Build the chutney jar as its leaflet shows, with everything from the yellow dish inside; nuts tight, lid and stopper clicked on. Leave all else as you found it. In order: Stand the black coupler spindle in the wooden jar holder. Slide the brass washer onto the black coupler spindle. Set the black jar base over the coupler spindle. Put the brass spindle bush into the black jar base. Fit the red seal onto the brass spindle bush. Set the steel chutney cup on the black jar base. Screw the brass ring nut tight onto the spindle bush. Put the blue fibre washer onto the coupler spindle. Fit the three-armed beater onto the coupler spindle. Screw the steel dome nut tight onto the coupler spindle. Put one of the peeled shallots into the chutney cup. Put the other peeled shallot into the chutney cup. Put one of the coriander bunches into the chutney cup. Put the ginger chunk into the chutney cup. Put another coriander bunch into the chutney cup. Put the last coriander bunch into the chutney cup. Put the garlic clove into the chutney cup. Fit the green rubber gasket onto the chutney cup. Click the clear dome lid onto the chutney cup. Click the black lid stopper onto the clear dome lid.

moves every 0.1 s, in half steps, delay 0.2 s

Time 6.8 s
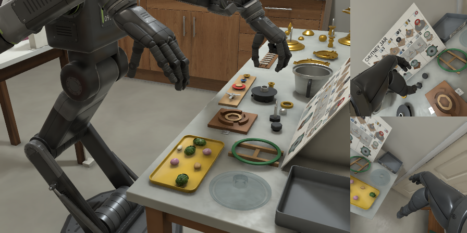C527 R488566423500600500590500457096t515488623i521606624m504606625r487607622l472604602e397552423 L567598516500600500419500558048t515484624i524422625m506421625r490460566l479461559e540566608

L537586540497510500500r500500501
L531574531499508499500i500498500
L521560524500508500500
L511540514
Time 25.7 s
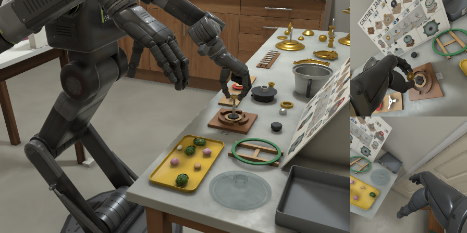C527 R488566423500600500590500457096t515488623i521606624m504606625r487607622l472604602e397552423 L543621522500600500403500523021t515471624i524435625m506435625r490458556l478458551e530588605

hold
L499498504
hold
hold
L500498503
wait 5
L503506503
L503514503
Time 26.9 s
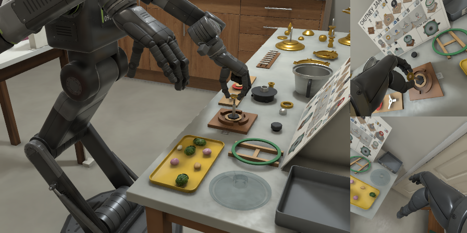C527 R488566423500600500590500457096t515488623i521606624m504606625r487607622l472604602e397552423 L542621522500600500403500523021t515471624i524435625m506435625r490458556l478458551e530588606

L503524503e499502504
L501528501
L501522501
L499514501
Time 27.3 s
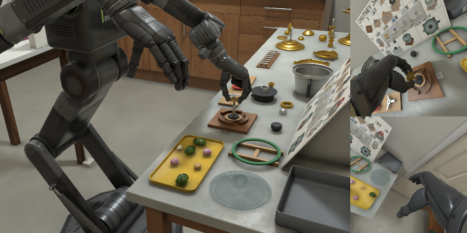C527 R488566423500600499590500457096t515488623i521606624m504606625r487607622l472604602e397552423 L543626522500600500403500523021t515471624i524435625m506435625r490458556l478458551e529588606

L500504503
hold
hold
L499498501
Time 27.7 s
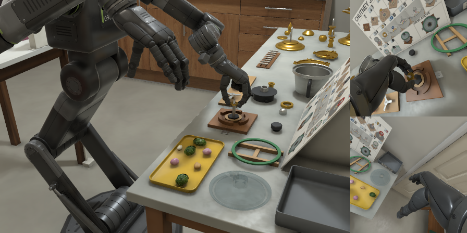C527 R488566423500600499590500457096t515488623i521606624m504606625r487607622l472604602e397552423 L543628522500600500403500523021t515471624i524435625m506435625r490458556l478458551e528589607

hold
L497500500
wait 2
L501498501
L503498503
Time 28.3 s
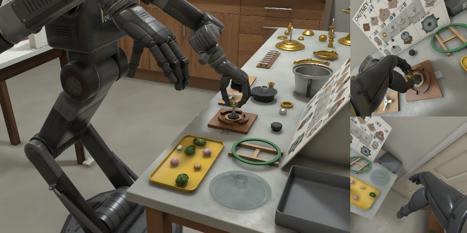C527 R488566423500600500590500457096t515488623i521606624m504606625r487607622l472604602e397552423 L543628522500600500403500523021t515471624i524435625m506435625r490458556l478458551e528589607

hold
L501500504
hold
L499500504
L497498503
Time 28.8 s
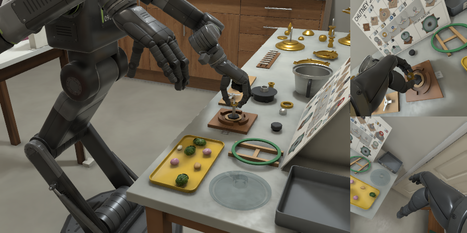C527 R488566423500600500590500457096t515488623i521606624m504606625r487607622l472604602e397552423 L543628522500600500403500523021t515471624i524435625m506435625r490458556l478458551e528589607

hold
L499500499
Lt501493499m500504498r500499500
L501500501
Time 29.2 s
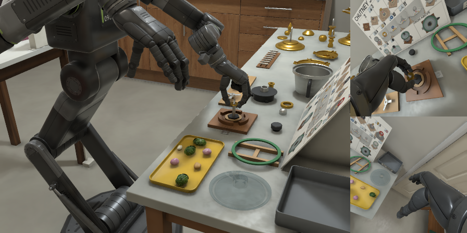C527 R488566423500600500590500457096t515488623i521606624m504606625r487607622l472604602e397552423 L543628522500600500403500523021t515471624i524435625m506435625r490458556l478458551e528589607

L501500504
L501508504
L500518503
L499528501
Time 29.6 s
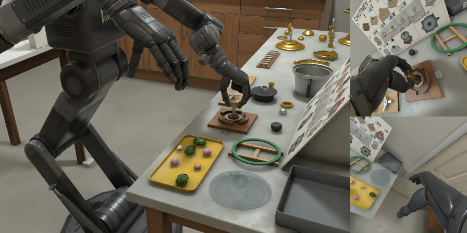C527 R488566423500600500590500457096t515488623i521606624m504606625r487607622l472604602e397552423 L543629522500600500403500523021t515472624i524435625m506436624r490457556l478458551e528590607

L499532501
L500526503
L501516501
L500508503
